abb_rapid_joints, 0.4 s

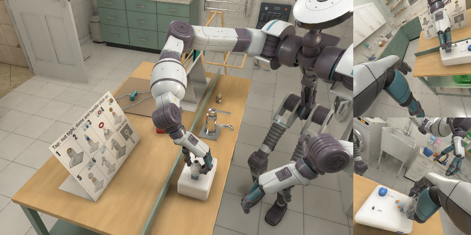R joints 130 34 -117 83 -37 60 101, 749 -76 155, -1 0 -100, -30 95 0, 37, tips 21 30 153, 34 87 154, 9 87 154. L joints 97 57 -61 107 75 -69 13, 752 229 233, 0 0 -100, -83 56 0, 119, tips 22 14 152, 30 -130 154, 6 -130 154. Torso joints 442. Base. Camera 1320 396 985, -55 -56 -62, -72 70 0
T_ROB_R: MoveAbsJ [130.1,33.8,-117.0,82.9,-37.5,60.1,101.0], vmax, fine, tool0;
T_ROB_R: g_MoveTo 36.6;
T_ROB_R: Set_thumb [21.1,30.0,152.6];
T_ROB_R: Set_index [33.6,86.7,154.1];
T_ROB_R: Set_middle [8.8,87.4,153.9];
T_ROB_L: MoveAbsJ [97.4,57.1,-60.9,107.0,75.4,-68.8,12.7], vmax, fine, tool0;
T_ROB_L: g_MoveTo 119.0;
T_ROB_L: Set_thumb [21.5,13.6,151.9];
T_ROB_L: Set_index [29.9,-129.6,153.6];
T_ROB_L: Set_middle [5.8,-130.2,154.5];
Set_torso [441.6];
Set_base [0.0,0.0,0.0];

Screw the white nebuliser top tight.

T_ROB_R: MoveAbsJ [133.7,36.4,-122.0,89.4,-38.8,46.1,116.0], vmax, fine, tool0;
T_ROB_R: g_MoveTo 23.6;
T_ROB_R: Set_thumb [23.9,33.3,152.7];
T_ROB_R: Set_index [33.7,87.3,154.1];
T_ROB_R: Set_middle [9.1,85.5,153.9];
T_ROB_L: MoveAbsJ [97.3,57.0,-61.0,106.8,75.3,-68.7,12.6], vmax, fine, tool0;
Set_base [0.1,0.0,0.0];
